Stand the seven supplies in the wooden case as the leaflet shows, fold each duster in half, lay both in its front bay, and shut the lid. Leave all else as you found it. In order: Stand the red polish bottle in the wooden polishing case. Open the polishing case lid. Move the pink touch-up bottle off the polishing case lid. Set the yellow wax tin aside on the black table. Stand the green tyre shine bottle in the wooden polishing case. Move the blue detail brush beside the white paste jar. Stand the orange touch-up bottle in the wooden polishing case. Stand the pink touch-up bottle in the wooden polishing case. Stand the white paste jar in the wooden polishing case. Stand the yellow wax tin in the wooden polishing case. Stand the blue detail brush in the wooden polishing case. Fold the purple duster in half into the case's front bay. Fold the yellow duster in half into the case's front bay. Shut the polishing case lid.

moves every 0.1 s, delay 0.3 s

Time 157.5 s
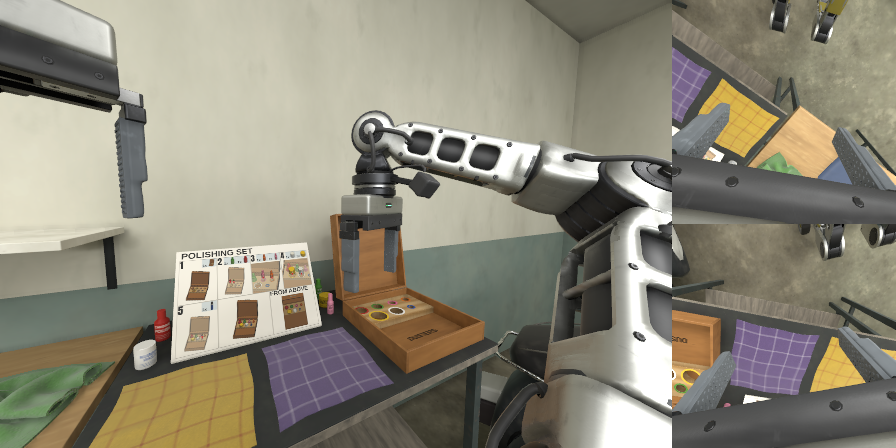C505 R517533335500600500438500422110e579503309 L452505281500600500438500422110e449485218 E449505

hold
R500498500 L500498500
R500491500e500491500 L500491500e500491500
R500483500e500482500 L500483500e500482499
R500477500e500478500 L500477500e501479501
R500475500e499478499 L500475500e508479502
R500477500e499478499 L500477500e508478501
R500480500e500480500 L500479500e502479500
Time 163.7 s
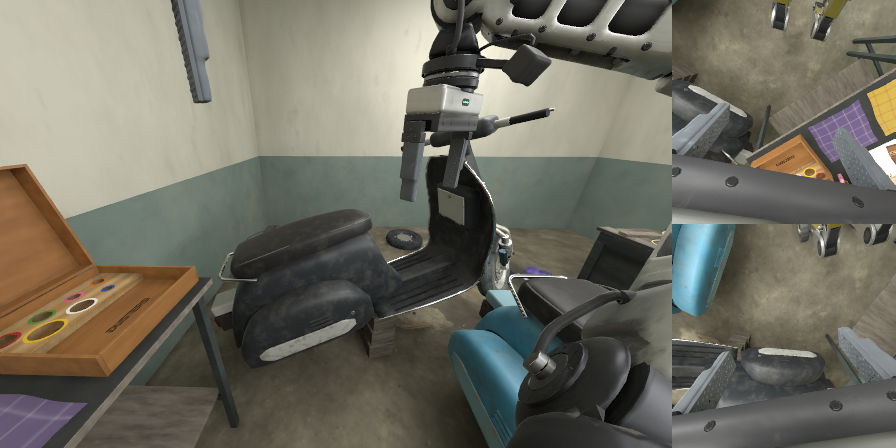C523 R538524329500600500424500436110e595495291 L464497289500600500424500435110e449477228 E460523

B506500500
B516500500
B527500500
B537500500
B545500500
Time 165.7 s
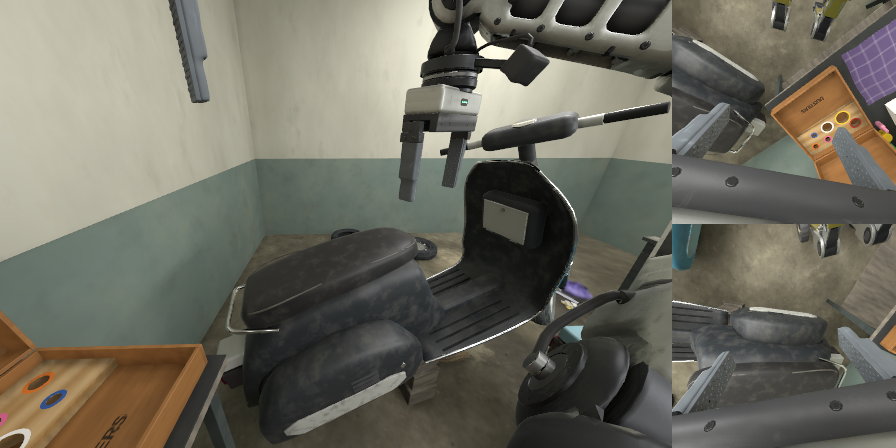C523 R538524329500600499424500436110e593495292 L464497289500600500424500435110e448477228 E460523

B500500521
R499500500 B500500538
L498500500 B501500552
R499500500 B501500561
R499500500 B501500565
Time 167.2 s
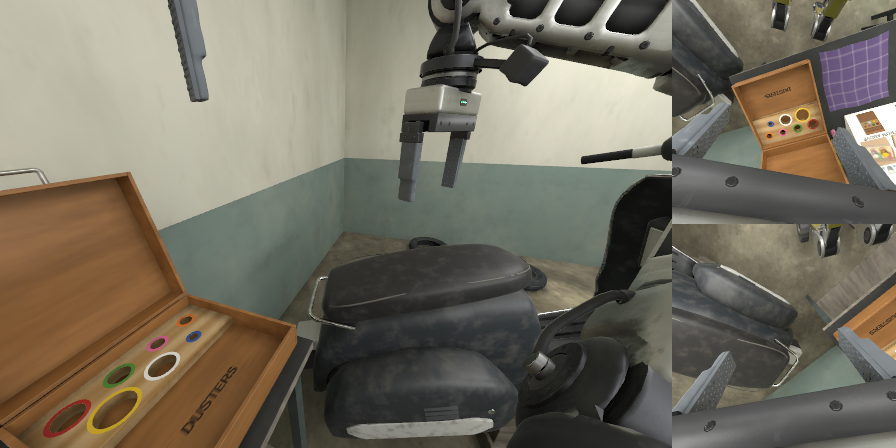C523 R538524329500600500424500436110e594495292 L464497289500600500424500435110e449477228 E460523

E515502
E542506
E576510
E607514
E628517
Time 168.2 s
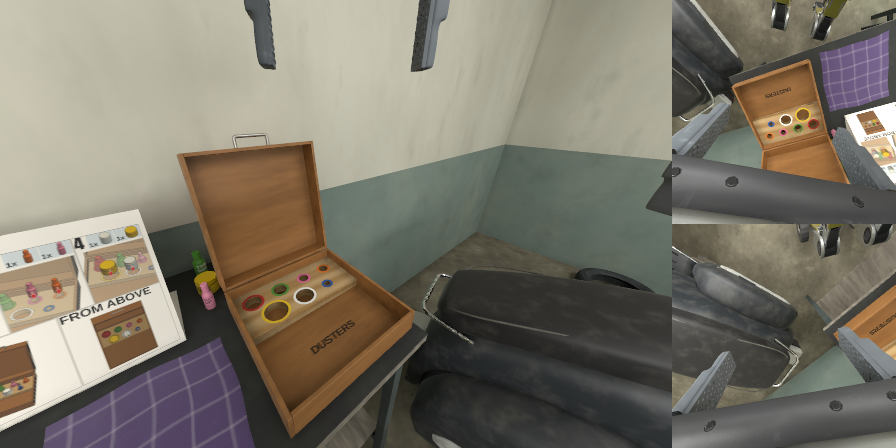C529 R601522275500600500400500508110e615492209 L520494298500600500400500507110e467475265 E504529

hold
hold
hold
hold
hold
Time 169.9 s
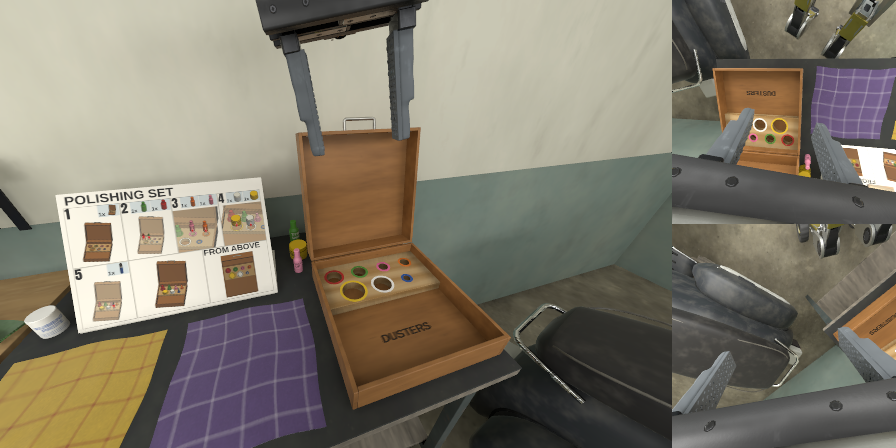C530 R609521256500600500403500525110e610492189 L503515300521598494403520488063e423481281 E515530

L458529506495485493500e452542492
L460528504496485493500e455545488
L463526502497485493500e460550487
L466524501497484493500e465549481
L470521500497483492500e471548478
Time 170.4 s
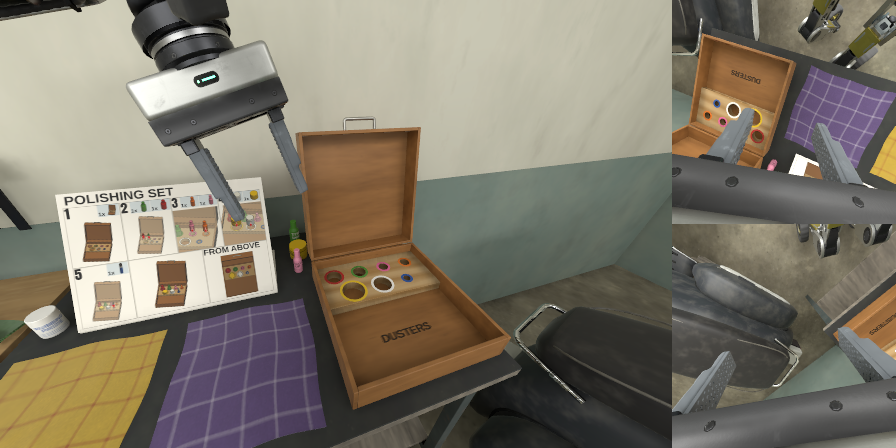C530 R609521256500600500403500525110e610492189 L478533304538592495416532457063e395503278 E515530

L472520498498484492500e475551476
L471521497498484493500
L470521496498484493500
L470520495498484492500
L470520495498483492500
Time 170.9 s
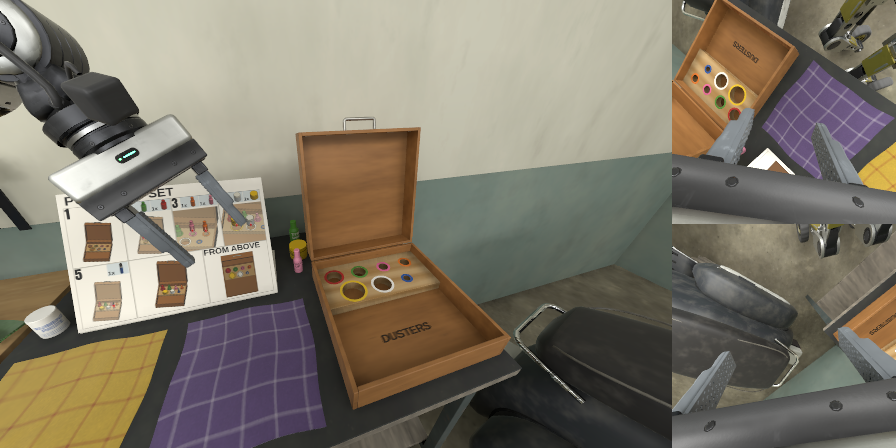C530 R609521256500600500403500525110e610492189 L461545304552585505439541432063e379532266 E515530

L471520495498483492500
L471520495498484493500e508549465
L470521495498484493500
L470521495498484492500
L469520495498484492500
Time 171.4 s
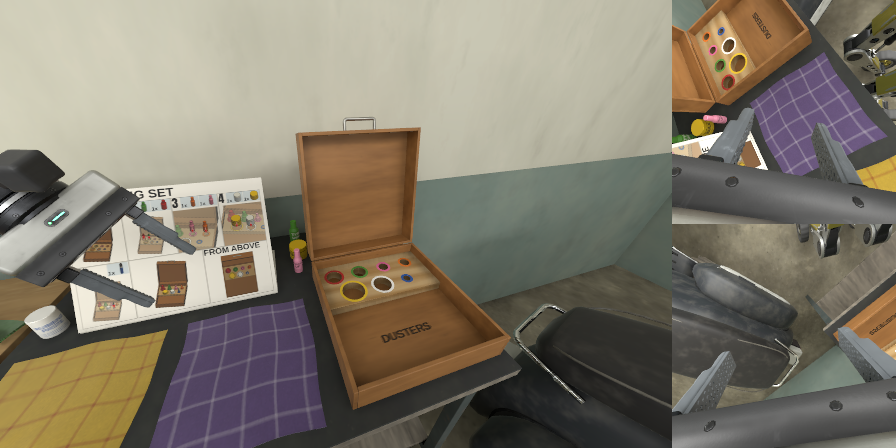C530 R609521256500600500403500525110e610492189 L446555301560577519467545417063e379561246 E515530

L469520496498484493500e517521458
L470521496498484493500e516510455
L469520496498484492500e517507457
L469519496498484492500
L475516497498487494500
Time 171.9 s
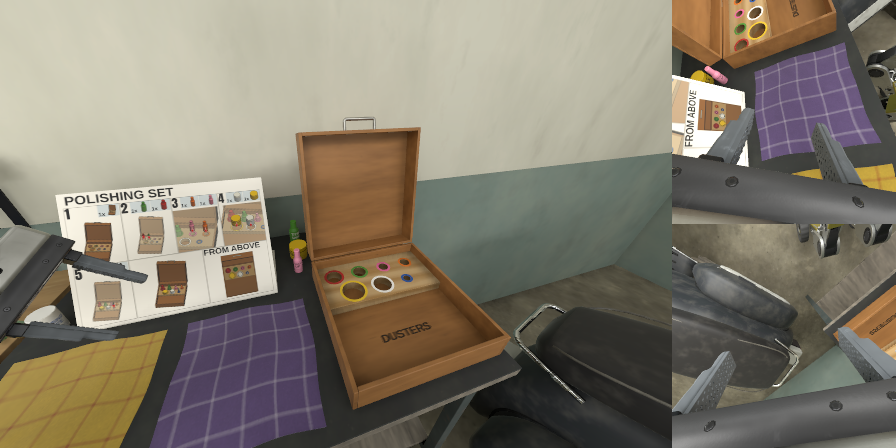C530 R609521256500600500403500525110e610492189 L428568299563568537505544410063e388576223 E515530

L482511499499490496500e508496479
L485509500499492496500e498471470
L484509501499491495500e492446463
L479510502499489495500e491434468
L475512504498487494500e494442478
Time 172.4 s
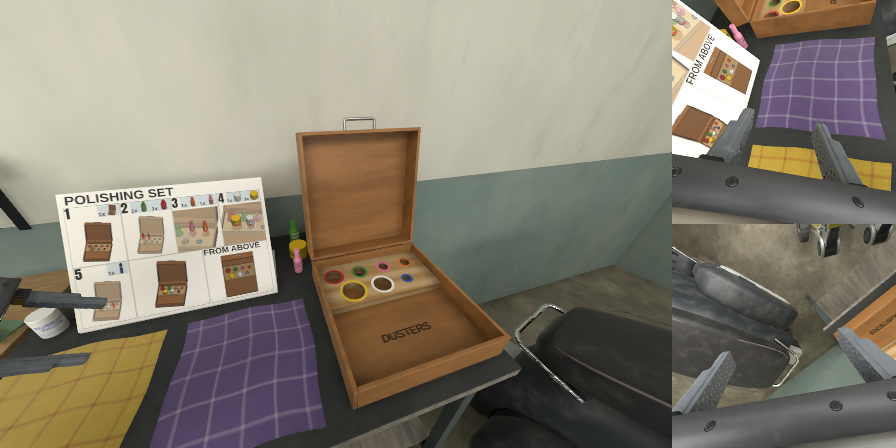C530 R609521256500600500403500525110e610492189 L415576297561562550530540413063e394574207 E515530

L469514507497485494500e496466492
L463515511497484494500
L458514516495484494500
L454513522494484495500
L454511528493485496500
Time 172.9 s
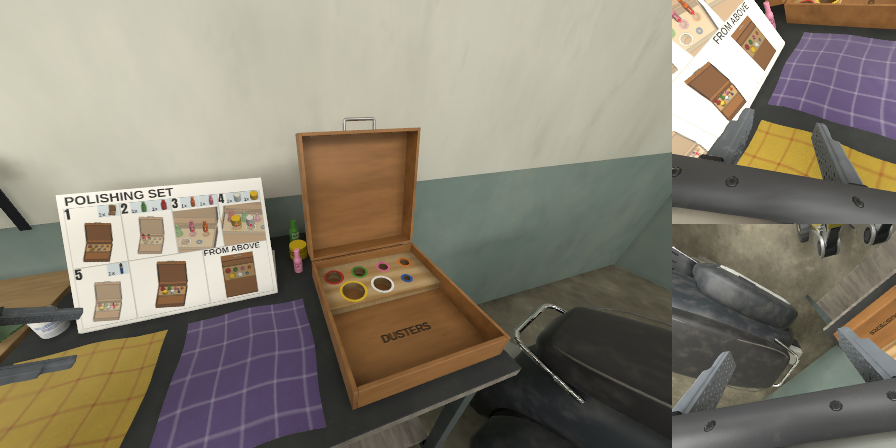C530 R609521256500600500403500525110e610492189 L402582300554558560552532421063e390551198 E515530

L456509531493486496500
L456507533493486497500
L456505533493486497500e484496538
L457505534494485497500
L457505534494485497500
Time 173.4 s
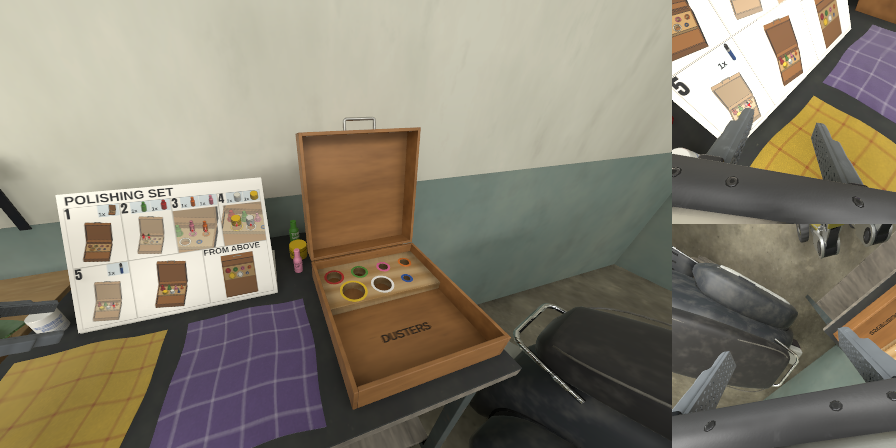C530 R609521256500600500403500525110e610492189 L375588316541562567577517438063e381547213 E515530

L457506534493486496500
L457506534493486496500
L462504530494488497500
L471503523495490498500
L483502514497493499500
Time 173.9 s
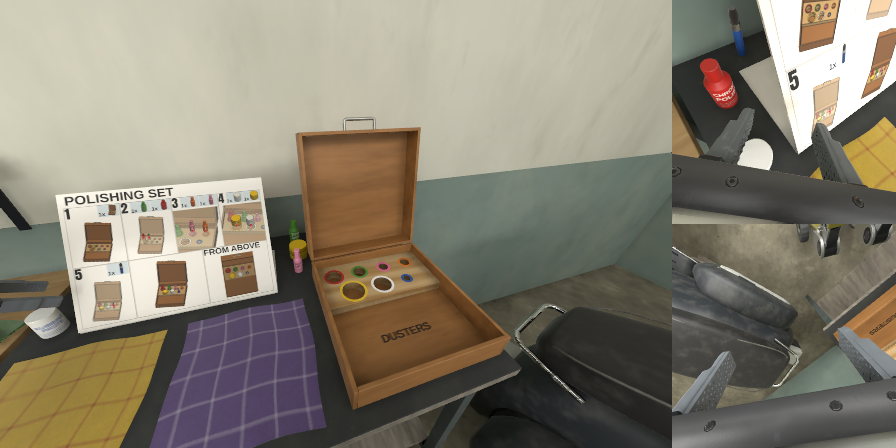C530 R609521256500600500403500525110e610492189 L353591332529567568590505457063e375544237 E515530

L493501506
hold
hold
hold
hold
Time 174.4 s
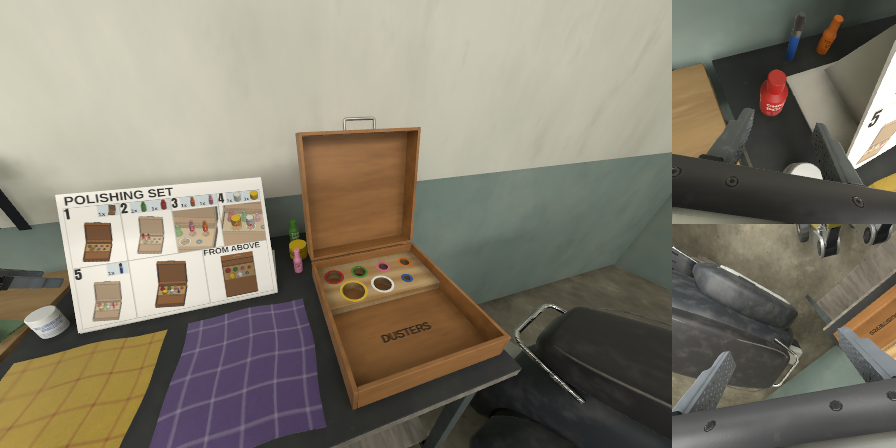C530 R609521256500600500403500525110e610492189 L342592341522571567595500469063e375542249 E515530

L500508509500495500500
L499516519500490500500
L500521526500489500500
L500523527500490500500
L501523525500494500500
L502520521
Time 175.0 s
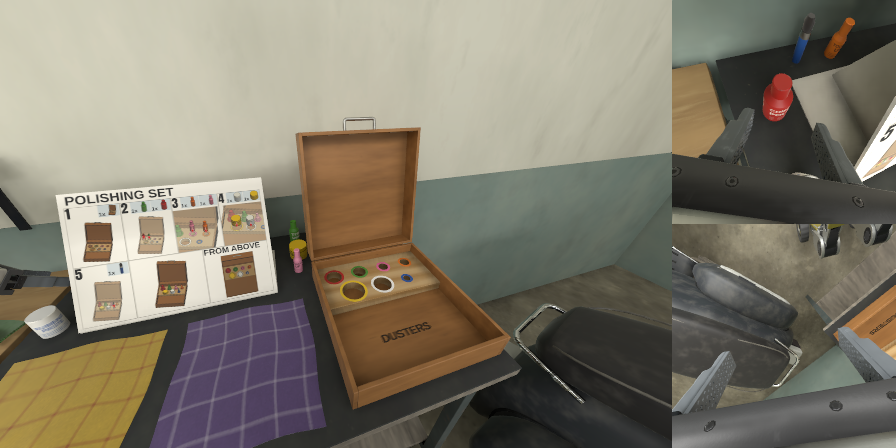C530 R609521256500600500403500525110e610492189 L342598348514571569598500480063e376541254 E515530

L501512512500499501500
L500504504
hold
hold
L500500500500500500460
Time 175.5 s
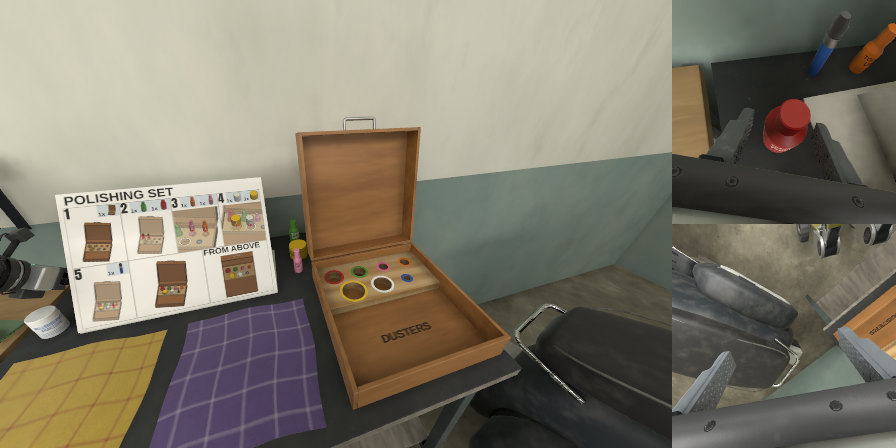C530 R609521256500600500403500525110e610492189 L342606357510571570599500486063e379541266 E515530

L500500500500500500460
L500500500500500500460
L500500500500500500463
L500497500
L500485500
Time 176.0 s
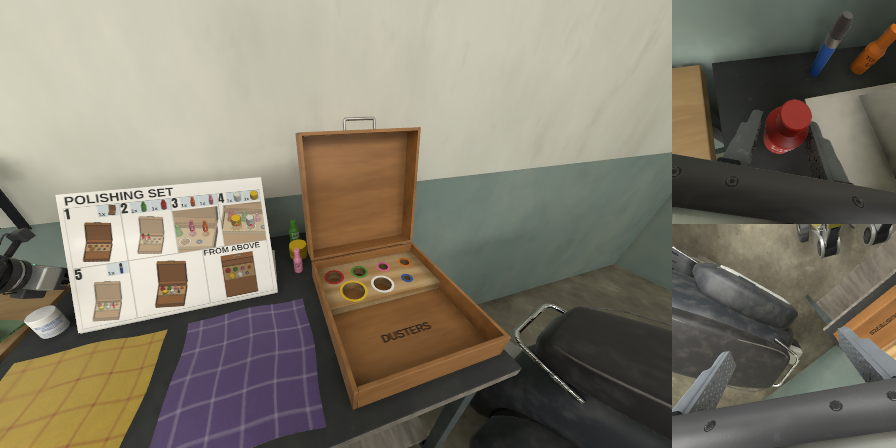C530 R609521256500600500403500525110e610492189 L343606357510571570599500486037e379541266 E515530

L501472497
Re500500500 L504468487500497499500e491497465
L506468477500494499500
L507468465500491500500
L509471458501489500500
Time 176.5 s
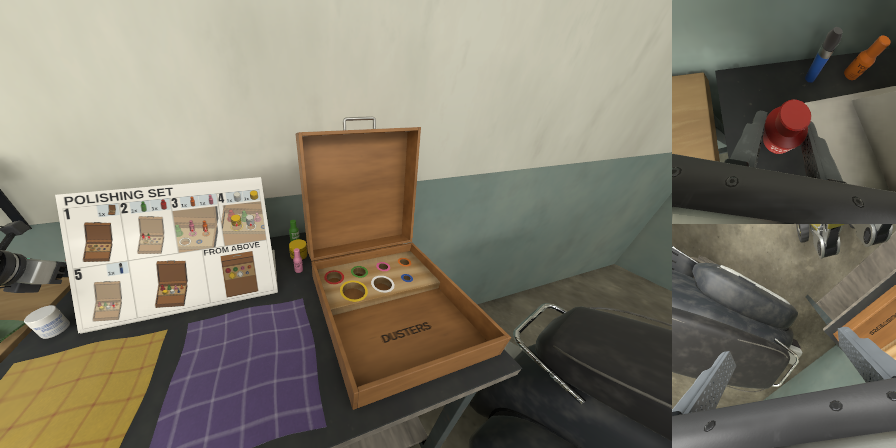C530 R609521256500600500403500525110e610492189 L343599356509571570599500487037e377540258 E515530

L511476454501488500500
L512478452500488500500
L515479453500487499500e513474450
L520481455500486499500e518472453
L529488464500486499500e519471463
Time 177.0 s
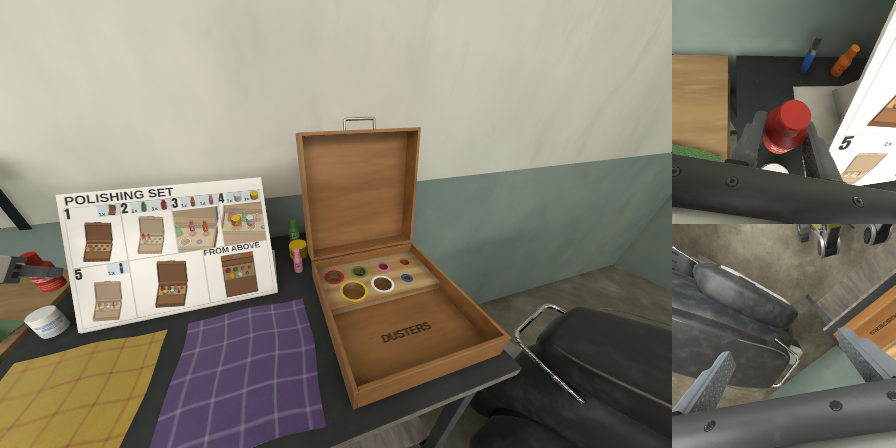C530 R609521256500600500403500525110e610491189 L348584334495570571600501506037e377531226 E515530

L540497478500487499500e514481478
L547505493499488499500e505495491
L549511505499489499500e494511507
L548514512500490499500
L548515515501491500500
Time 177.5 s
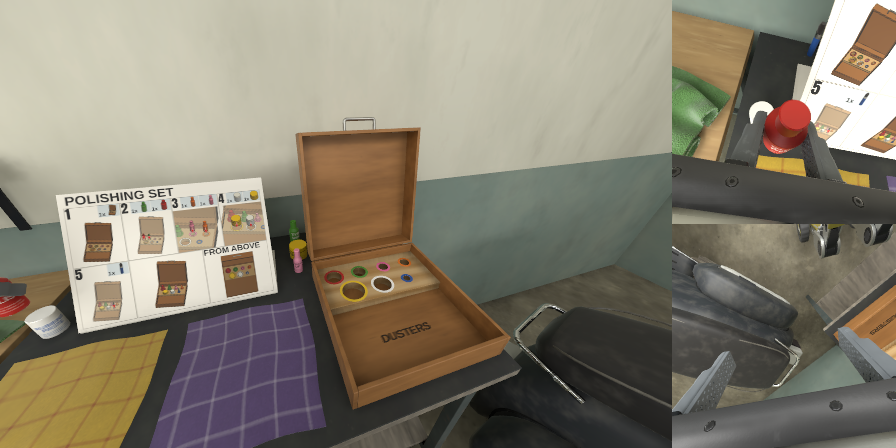C530 R609521256500600500403500525110e610492189 L364577316478571567595500531037e384520210 E515530

L549515515500491500500
L549514515500491500500
L548514514500491500500
L548515514500491499500
L549514514500491499500
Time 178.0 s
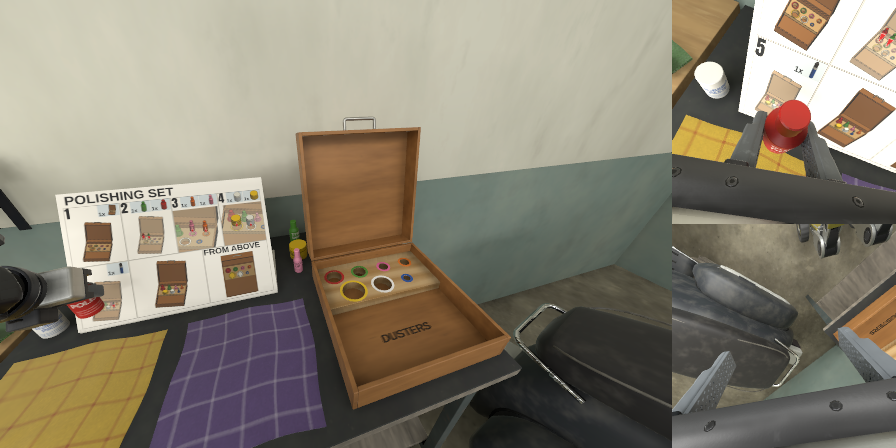C530 R609521256500600500403500525110e610491189 L391585323466571562588500548037e376530230 E515530

L550512514500491500500
L550508515500493500500
L551504516e530516567
L552500517500500500500e533510559
L552495518500503500500e535505551
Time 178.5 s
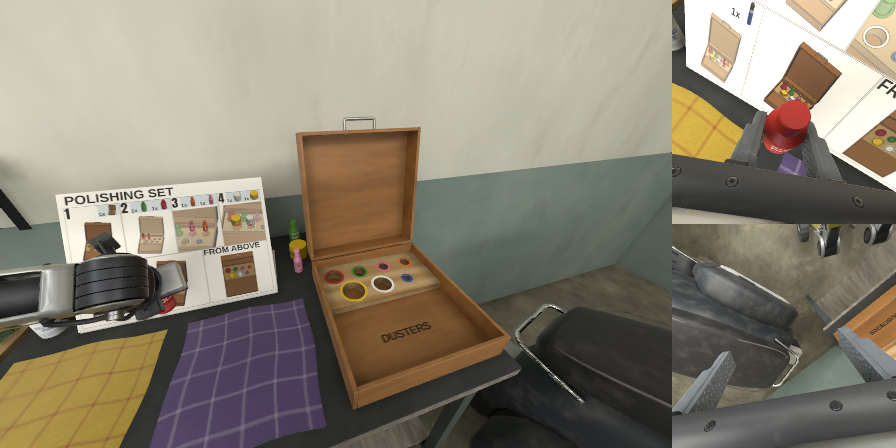C530 R609521256500600500403500525110e610492189 L418592330457571556579500561037e381541270 E515530

L552492518500505500500e538506544
L552489518500506500500e540503539
L551489518500506500500e542496535
L551488519500506500500e543483532
L551488518500506499500e544477528
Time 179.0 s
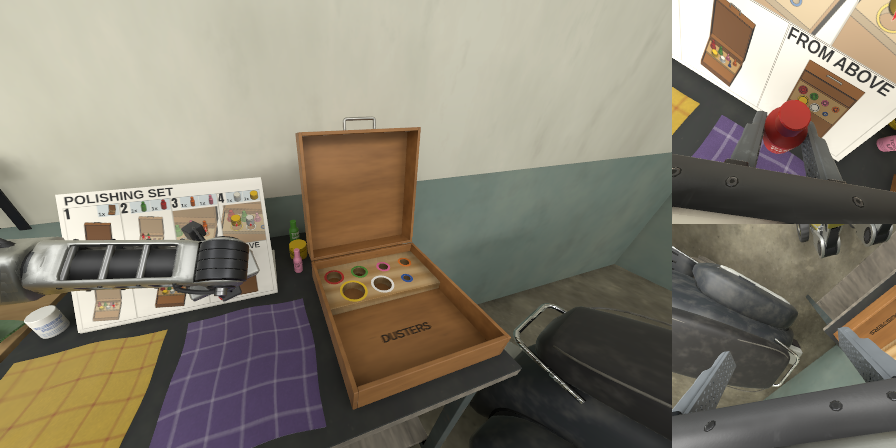C530 R609521256500600500403500525110e610492189 L449589341459571557581500558037e401545297 E515530

L551488518500506499500e545476522
L551489518500506500500e545479518
L551489518501506500500e544486514
L551491518501506499500
L550495518500506499500
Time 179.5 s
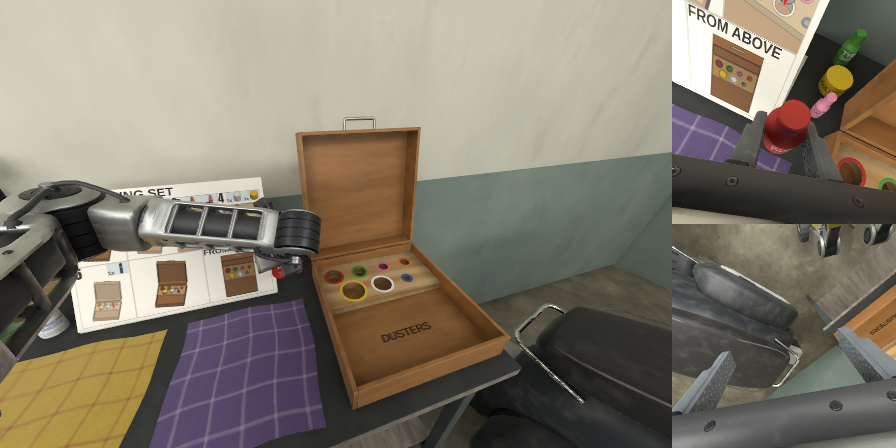C530 R609521256500600500403500525110e610492189 L475583350465571561587500550037e426534312 E515530

L541508514500505500500
L526525509
L512535505
L503535501
L500525500
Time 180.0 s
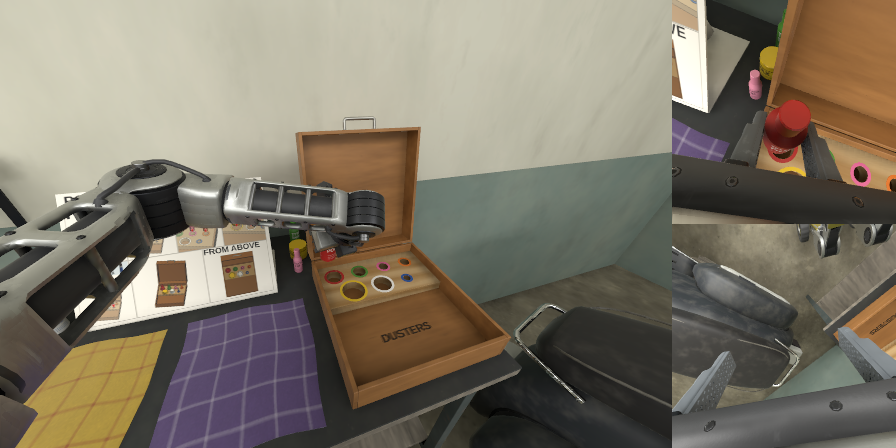C530 R609521256500600500403500525110e610491189 L500583359470571564591500542037e446535316 E515530

L500511500
hold
hold
L497502499
L495503499
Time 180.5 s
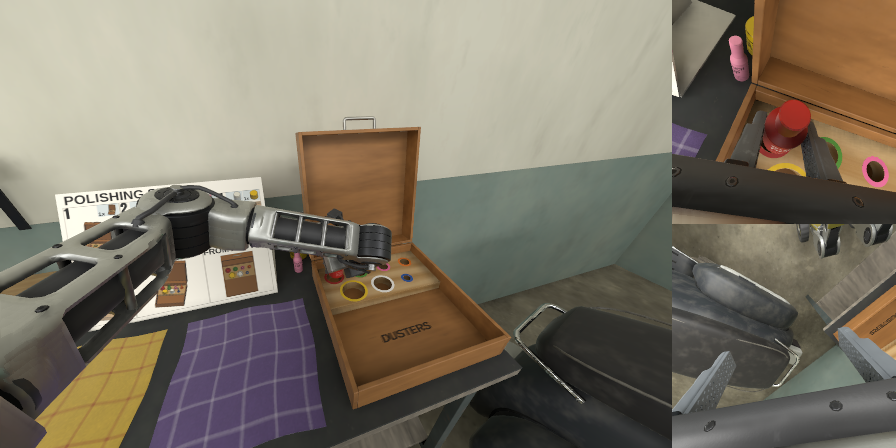C530 R609521256500600500403500525110e610491189 L502596360471570565591500541037e448541316 E515530

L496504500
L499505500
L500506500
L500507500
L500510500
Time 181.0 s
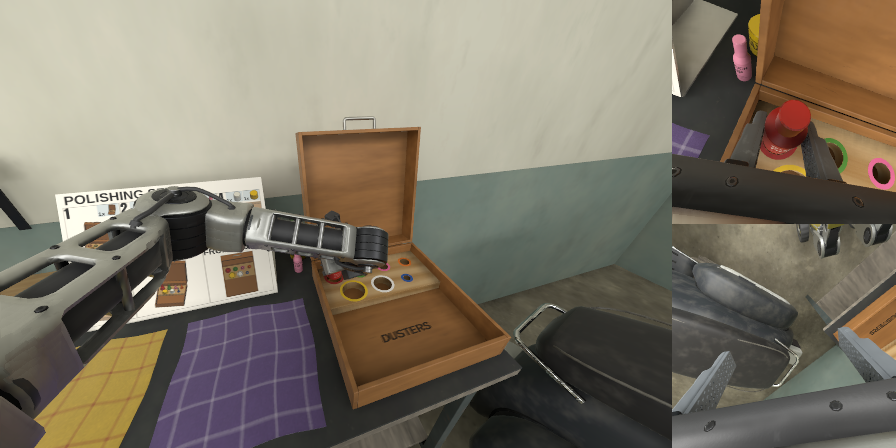C530 R609521256500600500403500525110e610491189 L500597360471571565591500542037e447542316 E515530

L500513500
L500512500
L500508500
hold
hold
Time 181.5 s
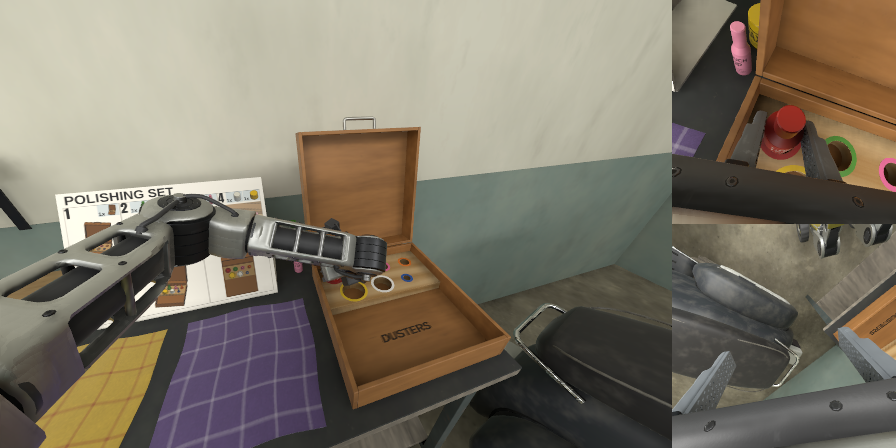C530 R609521256500600500403500525110e610491189 L500603360471570565591500542037e448545315 E515530

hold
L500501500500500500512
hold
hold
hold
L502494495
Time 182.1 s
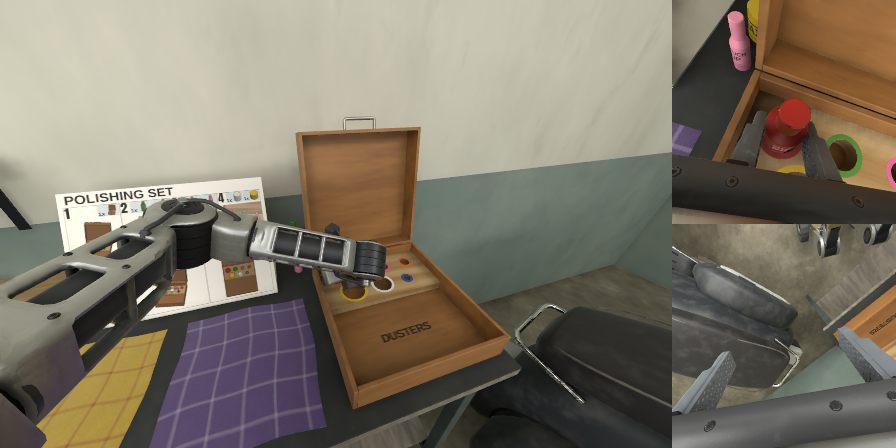C530 R609521256500600500403500525110e610491189 L500604360471570565591500541049e448545315 E515530

L506485486
L507476479499501500500
L505470475499502500500
L497472479497505500500e488481501
L489479487493511500500
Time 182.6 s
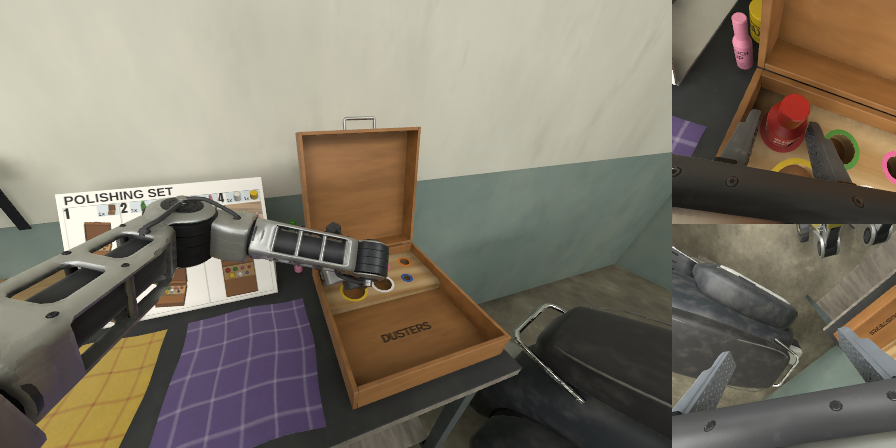C530 R609521256500600500403500525110e610491189 L502600355471571565591500541049e448543315 E515530

L482485492491515500500
L478488495491515500500
L477489496492515500500
L476489496492516500500
L475488496491516500500
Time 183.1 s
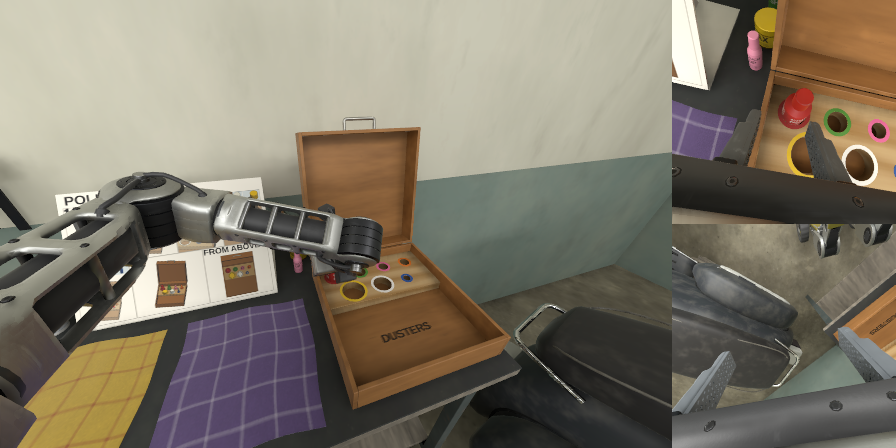C530 R609521256500600500403500525110e610492189 L497588347483577561597503524049e433534314 E515530

L476488496491515500500
L476489495491515500500
L476488495491515500500
L475488495491515500500
L475488495492516500500
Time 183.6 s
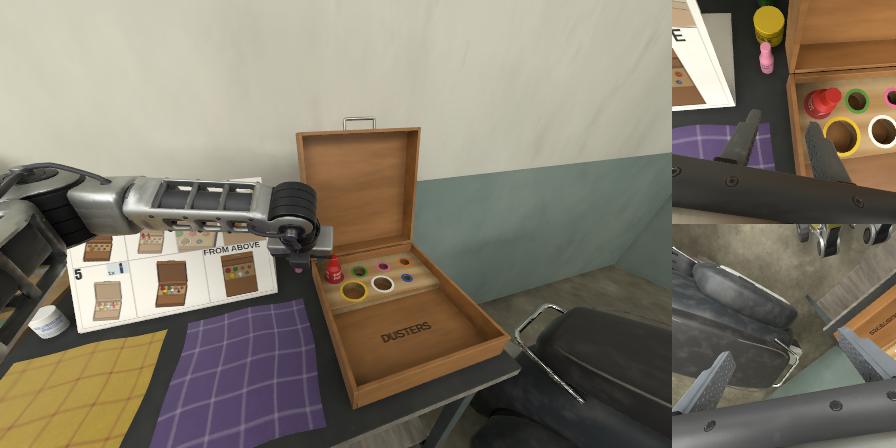C530 R609521256500600500403500525110e610492189 L482581344501587549599504490049e411531305 E515530

L477489496492514500500
L482491496493512500500
L488494498496508500500
hold
L499500500
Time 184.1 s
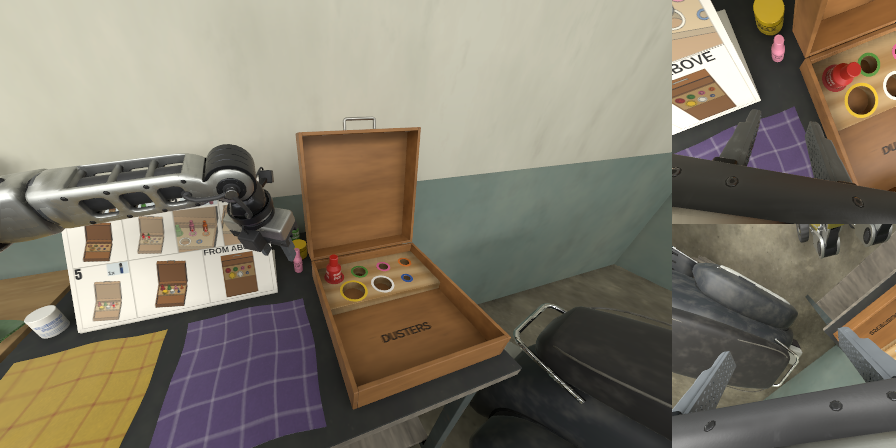C530 R609521256500600500403500525110e610492189 L471575342512593535594501466049e398531294 E515530

L500500500
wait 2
R501500500501502500500
R503501501502504501500
R505501502502507502500
R507502504503509503500
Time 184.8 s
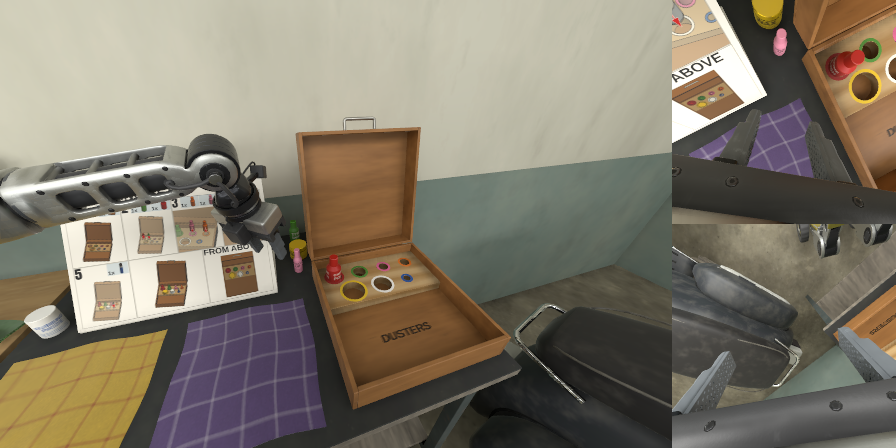C530 R609521256500600500403500526110e610492189 L469574341514594532592500461049e396531293 E515530

R508502505505512504500e507510497
R510503505506515506500e509514496
R512504506506518507500e509514496
R513505508506520507500e509515496
R515505509507523509500e510517497
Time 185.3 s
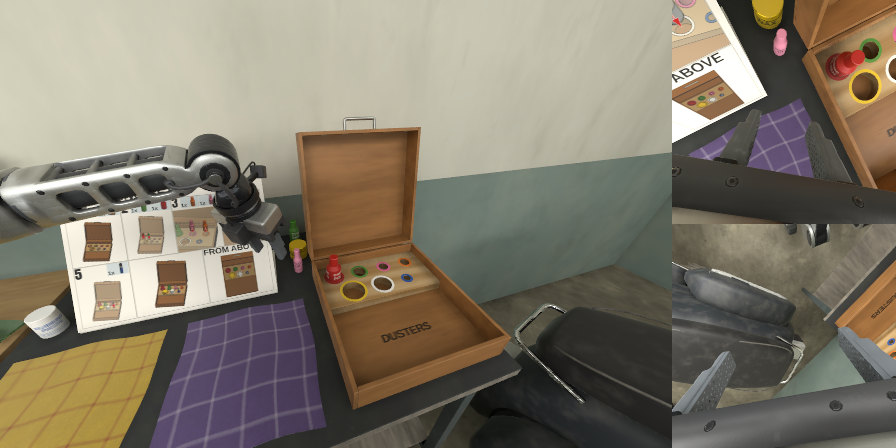C530 R612522258495600507410492542110e613496187 L469574342514594532592500461049e396531293 E515530

R517507510507525511500e511520497
R518508512507526513500e511521498
R519510514506528514500e512523500
R519511515505529516500e512525502
R519512517504530518500e512526504
